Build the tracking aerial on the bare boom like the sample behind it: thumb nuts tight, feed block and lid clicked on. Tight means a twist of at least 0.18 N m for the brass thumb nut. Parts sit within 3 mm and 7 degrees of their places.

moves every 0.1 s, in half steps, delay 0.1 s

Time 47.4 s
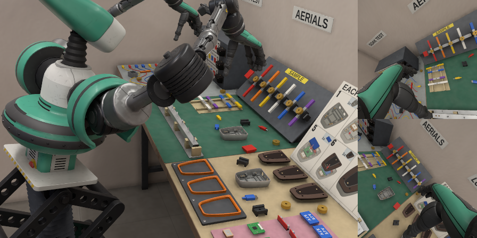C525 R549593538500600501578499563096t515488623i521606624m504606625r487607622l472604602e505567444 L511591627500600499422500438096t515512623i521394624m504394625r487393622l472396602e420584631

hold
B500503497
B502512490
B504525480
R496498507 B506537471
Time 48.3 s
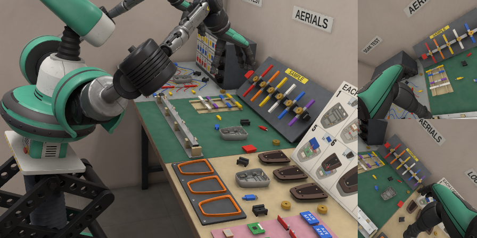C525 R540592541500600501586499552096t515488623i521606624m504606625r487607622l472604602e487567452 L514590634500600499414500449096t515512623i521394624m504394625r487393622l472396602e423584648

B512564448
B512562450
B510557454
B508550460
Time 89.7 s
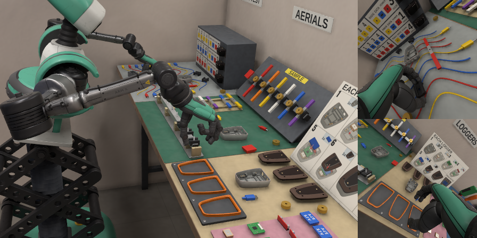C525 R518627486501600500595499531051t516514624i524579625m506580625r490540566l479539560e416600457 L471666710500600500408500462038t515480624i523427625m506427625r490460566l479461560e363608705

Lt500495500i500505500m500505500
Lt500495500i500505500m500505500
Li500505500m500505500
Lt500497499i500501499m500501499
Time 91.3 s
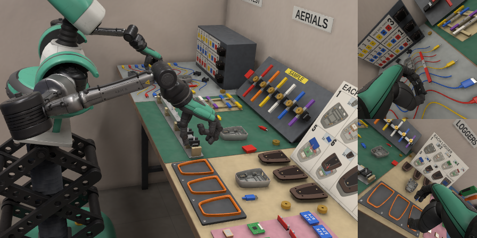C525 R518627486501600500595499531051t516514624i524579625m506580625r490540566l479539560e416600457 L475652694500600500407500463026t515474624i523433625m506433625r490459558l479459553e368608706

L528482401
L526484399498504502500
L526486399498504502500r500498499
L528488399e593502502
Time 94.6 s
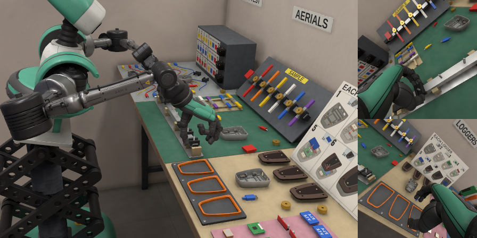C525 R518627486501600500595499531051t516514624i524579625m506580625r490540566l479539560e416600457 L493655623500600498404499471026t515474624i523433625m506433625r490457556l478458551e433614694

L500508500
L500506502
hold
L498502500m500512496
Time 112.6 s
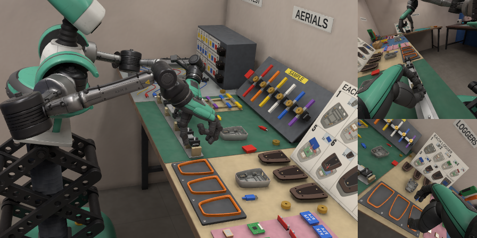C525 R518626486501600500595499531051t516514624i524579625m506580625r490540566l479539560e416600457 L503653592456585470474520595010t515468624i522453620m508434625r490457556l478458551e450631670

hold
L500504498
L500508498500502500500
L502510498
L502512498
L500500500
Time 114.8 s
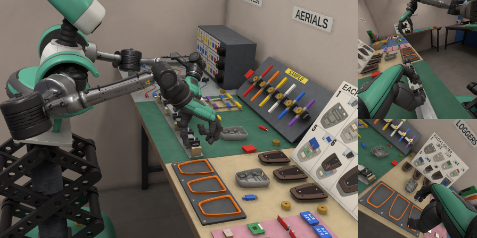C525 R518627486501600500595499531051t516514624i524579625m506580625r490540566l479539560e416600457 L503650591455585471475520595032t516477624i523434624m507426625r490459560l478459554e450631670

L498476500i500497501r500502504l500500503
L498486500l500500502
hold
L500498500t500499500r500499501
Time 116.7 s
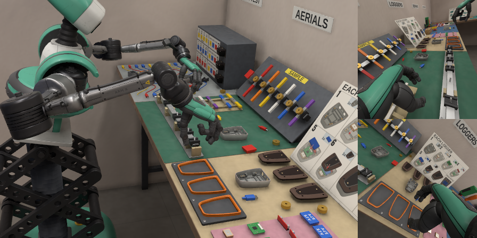C525 R518627486501600500595499531051t516514624i524579625m506580625r490540566l479539560e416600457 L513646635487588454416515553039t515480624i523426625m507426625r490460566l478461559e423626698

L520500604506440501500e445472530
L520500604506440503500
L520500604506440503500
L520504602506438503500
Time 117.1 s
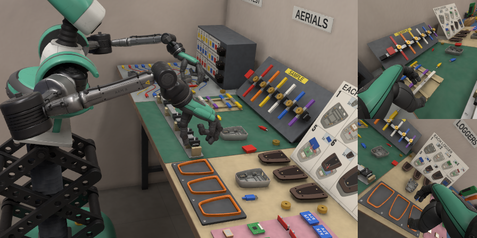C525 R518627486501600500595499531051t516514624i524579625m506580625r490540566l479539560e416600457 L518646658506589456401512512039t515480624i523426625m507426625r490460566l478461559e411621705

L520504602503438505500
L522504603503438505500
L522506603503438505500
L522508603503438505500
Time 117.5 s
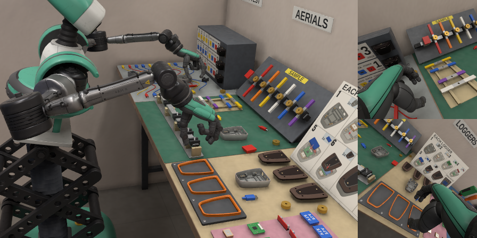C525 R518626486501600500595499531051t516514624i524579625m506580625r490540566l479539560e416600457 L523647680521591464406510468039t515480624i523426625m507426625r490460566l478461559e407619706

L523508601503438507500e523494494
L525510601503438507500e534494489
L525514599503440507500e543498486
L523520597501440506500
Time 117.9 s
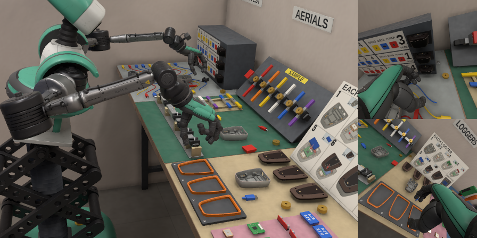C525 R518626486501600500595499531051t516514624i524579625m506580625r490540566l479539560e416600457 L528649702531592478429507430039t515480624i523426625m507426625r490460566l478461559e411618705

L521526586501450506500
L517528570501466504500
L511534546502482502500
L506532523
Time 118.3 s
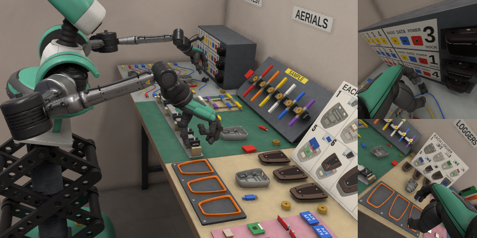C525 R518627486501600500595499531051t516514624i524579625m506580625r490540566l479539560e416600457 L533654721534594489457505410039t515480624i523426625m507426625r490460566l478461559e420619701

L505522507500498500500
hold
hold
L500500498
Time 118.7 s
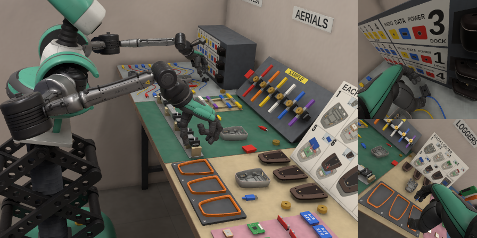C525 R518627486501600500595499531051t516514624i524579625m506580625r490540566l479539560e416600457 L534659725534594490460505408039t515480624i523426625m507426625r490460566l478461559e422621700

hold
L500504500
L502506500
L504512499500502500500
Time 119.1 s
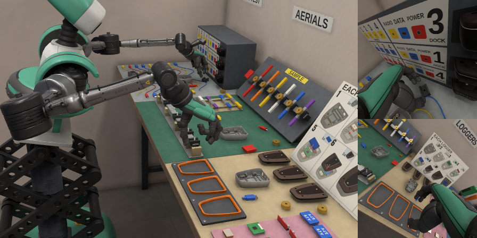C525 R518627486501600500595499531051t516514624i524579625m506580625r490540566l479539560e416600457 L534659725534594490460505408039t515480624i523426625m507426625r490460566l478461559e422621700

L509520497
L509526497
L509524497
L506518499
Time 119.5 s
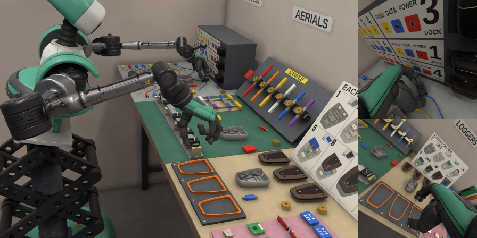C525 R518627486501600500595499531051t516514624i524579625m506580625r490540566l479539560e416600457 L536664724533594490459505409039t515480624i523426625m507426625r490460566l478461559e424622699

L504512499
L502506500
L500502500
hold
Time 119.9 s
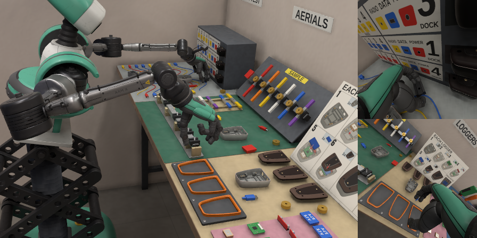C525 R518627486501600500595499531051t516514624i524579625m506580625r490540566l479539560e416600457 L537666724534594490459505409039t515480624i523426625m507426625r490460566l478461559e425623698

hold
Lt500496500i500505500m500505500
hold
Lt500496500i500505500
Lt500497500i500505500m499505500
Lt500497500i500505500
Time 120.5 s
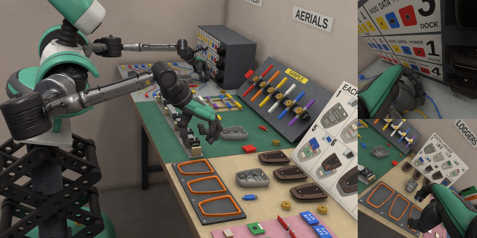C525 R518627486501600500595499531051t516514624i524579625m506580625r490540566l479539560e416600457 L537666724534594490459505409031t515477624i523431626m507429625r490460566l478461559e425623698

Lt500501500i500501500m500505500
Li500499500m500505500
Lt501495499i500504499m500502499
Lt501483496i499510497m499506497r500500498l501500499
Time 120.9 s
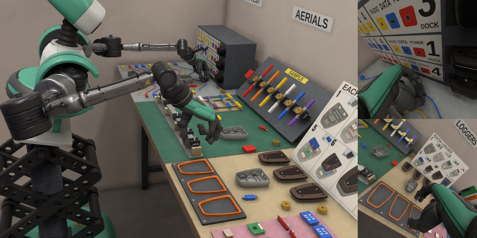C525 R518627486501600500595499531051t516514624i524579625m506580625r490540566l479539560e416600457 L537666724534594490459505409030t515478624i524432626m507433626r490460566l478461559e425623698

Lt502473492i499514496m499511495r500500497l501500497
L498492500t503471491i498515496m499513495
L492474501t503475492i498513496m500511496r500500497l501500497
L486456488500502500500t502481495i498511497m500508497r500500497e484480512
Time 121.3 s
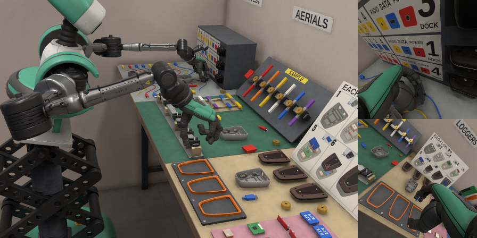C525 R518627486501600500595499531051t516514624i524579625m506580625r490540566l479539560e416600457 L536665724533594490459505409026t515475624i524434625m506433625r490460563l479461556e425623698

L480450458500506500500l500500498e477478515
L477454430500512500500r500500497l500500498
L472466409500518500500t503479494m499509497l500500498
L469476398498522502500t503476493i499513496m499510497r500499497l500499498
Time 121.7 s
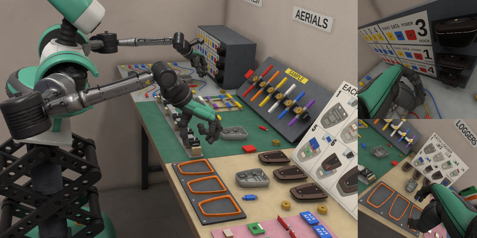C525 R518626486501600500595499531051t516514624i524579625m506580625r490540566l479539560e416600457 L532655713533594489454505411026t515475624i524434625m506433625r491460559l479461554e420620701

L468480394498524502500t503473491i498514495m499511496
L468480394500526500500t503472491m500512496l500499499
L466484393500526500500r499499499l500499499e480492509
L466488392498526502500
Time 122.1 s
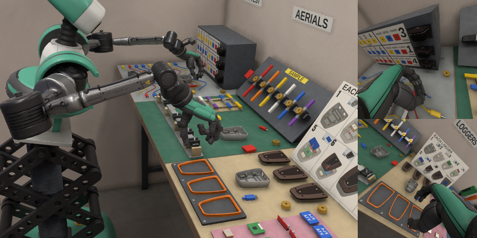C525 R518627486501600500595499531051t516514624i524579625m506580625r490540566l479539560e416600457 L525651691531594483439506421026t515475624i523434625m506434625r491459557l479459552e414619704

L466488392498524502500
L466490392500524502500r500498499l500499499
L466490392500526500500
L468492392498526500500e511498496
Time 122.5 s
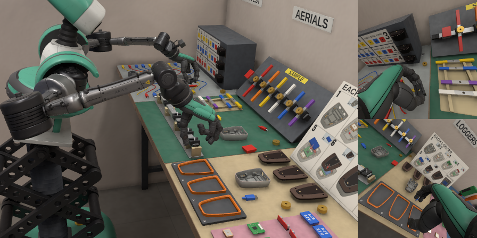C525 R518627486501600500595499531051t516514624i524579625m506580625r490540566l479539560e416600457 L517649668526594478426505433026t515475624i523434625m507434625r490458556l478458551e412619705

L468492392498524502500e517498495
L468494392500524502500t502479494i499510497m499508497e526500490
L466496392500526500500t502480494
L466496393500526500500t503477493i499512497m499509497
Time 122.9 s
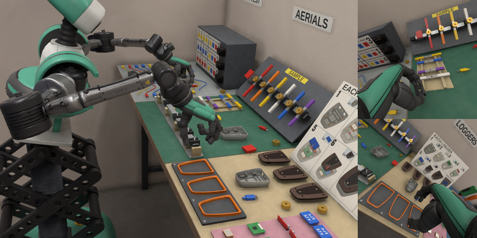C525 R518627486501600500595499531051t516514624i524579625m506580625r490540566l479539560e416600457 L510648645522594474415505447026t515475624i523434625m506433625r490457556l478458551e416619703

L466498393498524502500t502479494i499511497m500508497
L468498394498524502500t502480494
L470500396500524500500e549502473
L472502407500518500500
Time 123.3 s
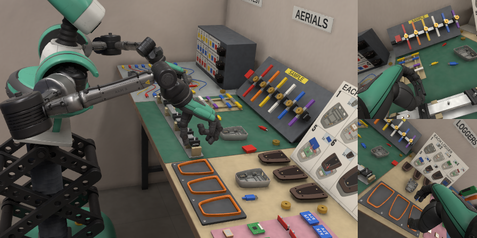C525 R518627486501600500595499531051t516514624i524579625m506580625r490540566l479539560e416600457 L503647622517594470407505463026t515475624i524434625m506433625r490457556l478458551e424621699

L476502421500512500500
L482506445t502480495
L490514472
L495514491
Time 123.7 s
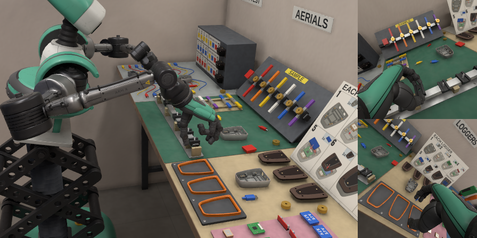C525 R518627486501600500595499531051t516514624i524579625m506580625r490540566l479539560e416600457 L498648607515594469405505470026t515475624i524434625m506433625r490457556l478458551e434622693

L500508500
hold
hold
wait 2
L500500502498496502500
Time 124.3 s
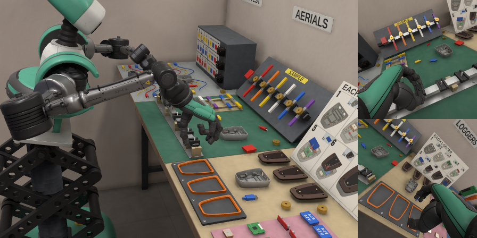C525 R518627486501600500595499531051t516514624i524579625m506580625r490540566l479539560e416600457 L498650607515594469405505470026t515475624i524434625m506433625r490457556l478458551e434623692

L502502502497494504500
L502504500
L500506500
L498506500
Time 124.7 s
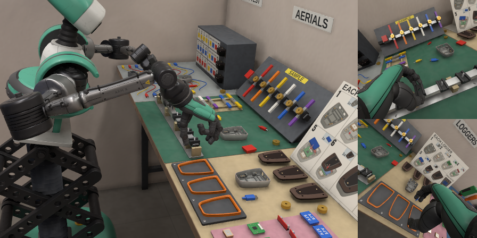C525 R518627486501600500595499531051t516514624i524579625m506580625r490540566l479539560e416600457 L498651607514594468406503467026t515475624i524434625m506433625r490457556l478458551e434623692

L498506500
L500508500
L500510500
L500510502
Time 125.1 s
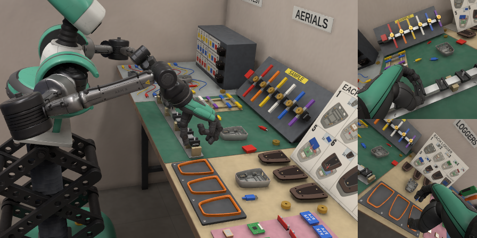C525 R518627486501600500595499531051t516514624i524579625m506580625r490540566l479539560e416600457 L498652607514594468405503467026t515475624i524434625m506433625r490457556l478458551e434624692

L500510500
L500510500
L500510500
L500510500
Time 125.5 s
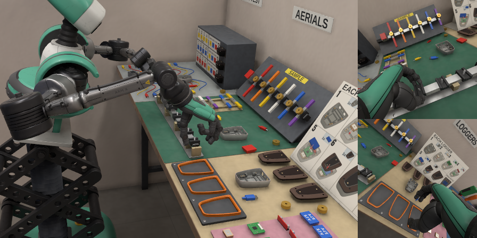C525 R518627486501600500595499531051t516514624i524579625m506580625r490540566l479539560e416600457 L498655607514594468406503467026t515475624i524434625m506433625r490457556l478458551e434625692

L498508500
L498506500
hold
hold
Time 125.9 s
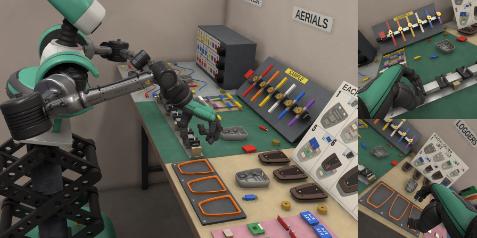C525 R518627486501600500595499531051t516514624i524579625m506580625r490540566l479539560e416600457 L498656607514594468406503467026t515475624i524434625m506433625r490457556l478458551e433626692

Lt502485496i499508498m500506498
Lt501495499i500503499m500502499
L500498500t500501500i500499500m500499500
Lt500501500i500499500m500499500
Lt500501500i500498500m500498500
L500498500t500502500i500498500m500498500
L500488500t500505500i500494500m500495500r500501501l500501501e502488500
L500474500t500508500i500490500m500491500r500501502
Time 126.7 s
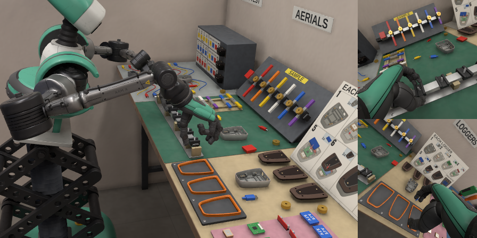C525 R518627486501600500595499531051t516514624i524579625m506580625r490540566l479539560e416600457 L498656607514594468406503467033t515478624i524431625m507430625r490457556l478458551e433626692

L500460500t500506500r500502506l501502505
L498452500t500503500r500501504l501501504
L500454500r500501507l501501506
L500462500
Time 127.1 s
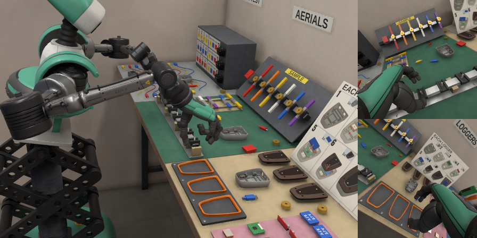C525 R518627486501600500595499531051t516514624i524579625m506580625r490540566l479539560e416600457 L498648607514594468406503467048t515485624i524421625m507422625r490459561l479460555e434622692

L500478500r500501503l500501503
Lr500500502
L500498500r500500501l500500501
hold
hold
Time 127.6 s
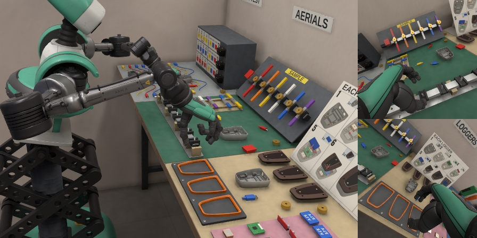C525 R518627486501600500595499531051t516514624i524579625m506580625r490540566l479539560e416600457 L498644607514594468406503467048t515485624i524421625m507422625r490460566l478461559e435620691

Lt500503501i498496501m499505498
Lt500511501i496487501m498521488
Lt500520500i494479500m499532468
Lt501522498i494479497m500526459
Lt501516498i495487497m501513468
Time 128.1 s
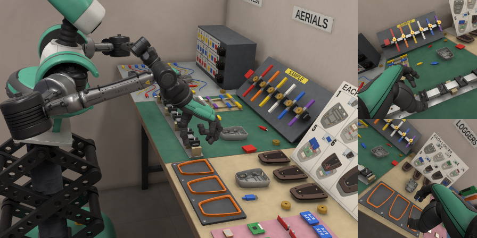C525 R518627486501600500595499531051t516514624i524579625m506580625r490540566l479539560e416600457 L498644607514594468405503467055t515496626i520407627m505444610r490460566l478461559e435620691

Lt500508498
Lm501502493
Lm501500495
L500500502t500494501i500503501
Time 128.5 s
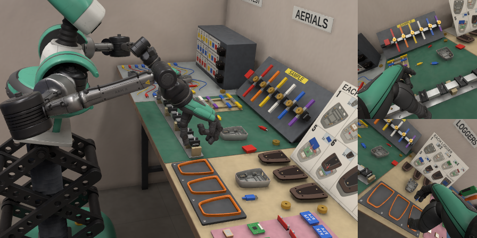C525 R518627486501600500595499531051t516514624i524579625m506580625r490540566l479539560e416600457 L498644607514594468405503467070t515512623i515395624m506457578r490460566l478461559e435620691

L495500517t500488501i500508501m500499498
L492500539502498500500t500486500i499511501
L487498569502488500500t500488495i500512499e452488537
L482498590504476503500t500488489i500513491
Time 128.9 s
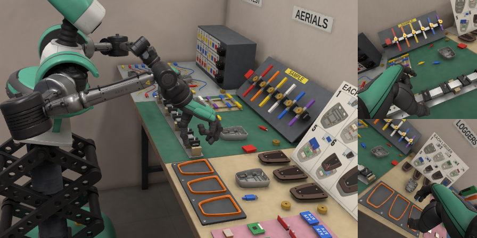C525 R518627486501600500595499531051t516514624i524579625m506580625r490540566l479539560e416600457 L498644611514594469406503467055t515500624i515403625m506456574r490460566l478461559e432620694

L480500602506468503500t501488484i501514484
L482500604507464505500t501490487i501511485
L483500607507460505500t501489492i501509491
L483500609507460505500t501490497i501510497e446484524
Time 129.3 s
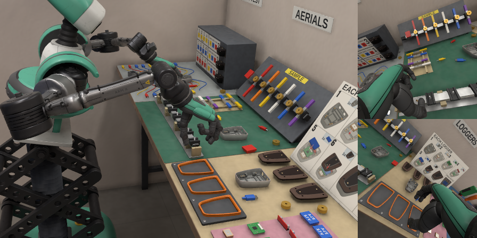C525 R518626486501600500595499531051t516514624i524579625m506580625r490540566l479539560e416600457 L494644632518595475415503448030t516485609i516422610m506456574r490460566l478461559e420618702

L483502609507462507500t500495499i500506499e444482524
L483502609505462507500t500499500i501505500
L481502606505460507500i500503500
L481504606505460507500
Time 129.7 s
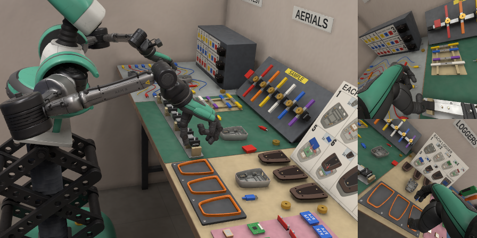C525 R518626486501600500595499531051t516514624i524579625m506580625r490540566l479539560e416600457 L491644655520597485433502426018t517477606i517430607m506456574r490460566l478461559e408615706

L483504607505462509500t500497500
L481504608505462509500t500499500i500502500
L479506608503462509500t500494499i501506498m500500498r500500498l500500499
L479506606503460507500t500499500i500501500m499500500r500501500l501500500
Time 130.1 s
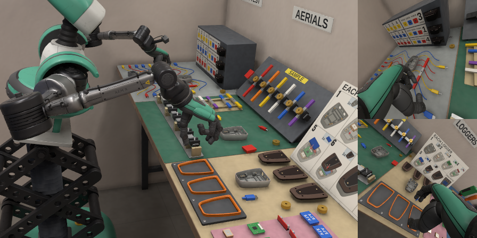C525 R518627486501600500595499531051t516514624i524579625m506580625r490540566l479539560e416600457 L487645679517598493457501410016t517475606i517433608m506456574r490460566l478461559e399614708

L477506606503460507500t501495499i501503499m500500499r500500499l501500499e475490502
L477506606503462509500t500500501i499497501m500500501r500500501l500500501e482490501
L475508605501462508500e488494500
L473512605501462508500i499497501m500500501
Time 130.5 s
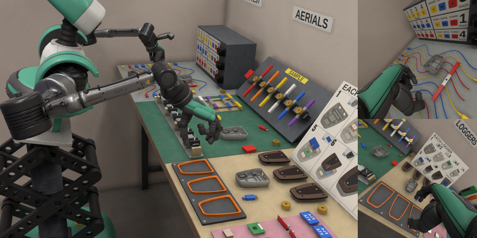C525 R518626486501600500595499531051t516514624i524579625m506580625r490540566l479539560e416600457 L482647702513599498484501401010t517471606i518436607m506456573r490460565l479461559e393612709

L471512607501462508500t500501500
L472514605501462508500
L470516605499462508500
L468518602499462508500
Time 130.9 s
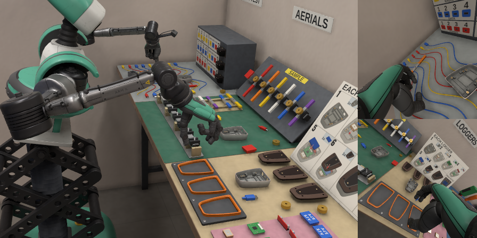C525 R518627486501600500595499531051t516514624i524579625m506580625r490540566l479539560e416600457 L476650724507600501512500401013t517473607i517433608m506456574r490460566l478461560e391613709

L466524600499462508500
L467530594499464506500
L472536579499472504500
L477540559500484502500
